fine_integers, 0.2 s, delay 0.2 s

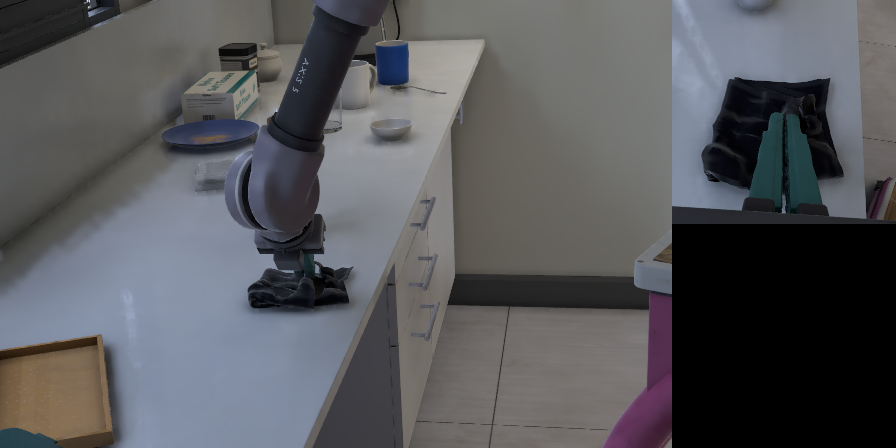R 828 65 858, 37 -64 -68, -87 -48 -2, 2. Camera -44 1128 1394, 57 -75 -33, -81 -59 -6
82811,6459,85802,22048,-13127,9813,233

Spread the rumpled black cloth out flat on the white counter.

84233,7327,87064,22053,-13127,9816,523
